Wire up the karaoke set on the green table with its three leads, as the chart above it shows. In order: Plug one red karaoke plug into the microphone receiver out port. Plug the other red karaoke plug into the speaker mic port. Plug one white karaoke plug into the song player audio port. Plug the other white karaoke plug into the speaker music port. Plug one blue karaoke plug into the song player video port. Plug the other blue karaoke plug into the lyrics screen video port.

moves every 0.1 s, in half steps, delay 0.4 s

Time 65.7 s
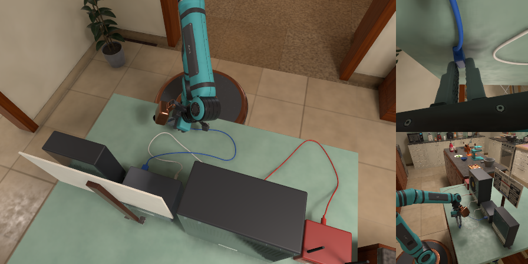C560 R465714390438572530479522405011

R499502494546500489505
R499500496533500493500
hold
R500498502506500499500
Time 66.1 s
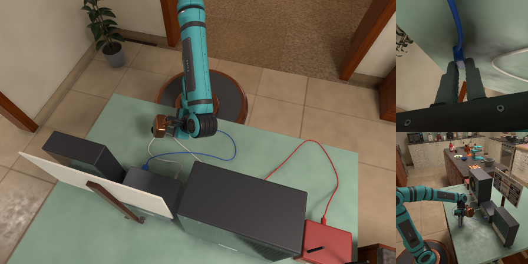C560 R464714388443565550480548415011

R500498502498500500500
R498498498483500504500
R497498495469500507500
R497496493456500510500
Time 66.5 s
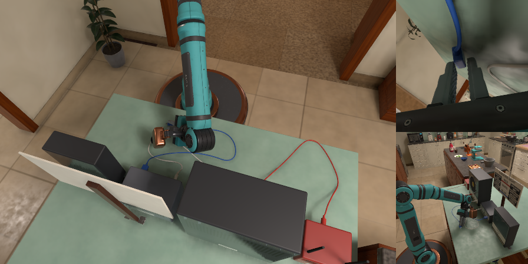C560 R464715387445555563483567427016

R497498493452500511500
R499498492450500511500
R499500492450500511500
R499500492450500511500
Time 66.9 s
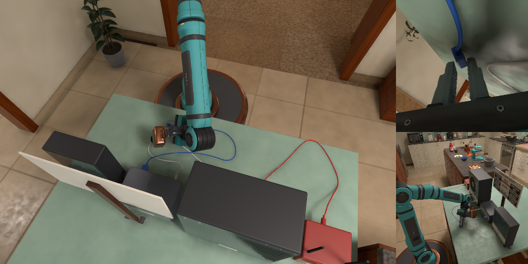C560 R464715387445559559482561423016

R499500494450500511500
R498500498452500513500
R500496500454500511518
R504494503468498513500
